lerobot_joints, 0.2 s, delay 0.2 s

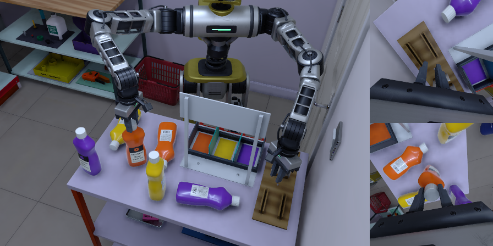R joints 119 53 -124 90 -73 81 -37, 479 -327 203, 0 -1 -100, 92 -39 0, 33. L joints 91 18 -109 44 -73 70 -41, 626 175 106, 10 -10 -99, -90 -43 -5, 20. Torso joints 479. Base. Camera 1347 -135 1103, -70 0 -72, -1 100 0
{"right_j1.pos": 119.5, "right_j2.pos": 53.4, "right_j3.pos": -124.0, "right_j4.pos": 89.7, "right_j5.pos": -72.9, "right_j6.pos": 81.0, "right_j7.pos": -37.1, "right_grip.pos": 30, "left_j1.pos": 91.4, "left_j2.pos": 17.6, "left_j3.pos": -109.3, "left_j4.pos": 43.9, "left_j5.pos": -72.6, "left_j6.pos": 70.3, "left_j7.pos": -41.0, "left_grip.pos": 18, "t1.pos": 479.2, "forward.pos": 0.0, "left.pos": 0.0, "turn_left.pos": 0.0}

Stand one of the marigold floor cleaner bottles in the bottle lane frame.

{"right_j1.pos": 122.2, "right_j2.pos": 52.6, "right_j3.pos": -122.0, "right_j4.pos": 89.0, "right_j5.pos": -71.2, "right_j6.pos": 85.6, "right_j7.pos": -39.2, "right_grip.pos": 20, "left_j1.pos": 91.5, "left_j2.pos": 17.9, "left_j3.pos": -109.3, "left_j4.pos": 44.3, "left_j5.pos": -72.6, "left_j6.pos": 70.2, "left_j7.pos": -40.9, "left_grip.pos": 18, "t1.pos": 479.4, "forward.pos": 0.0, "left.pos": 0.0, "turn_left.pos": 0.0}
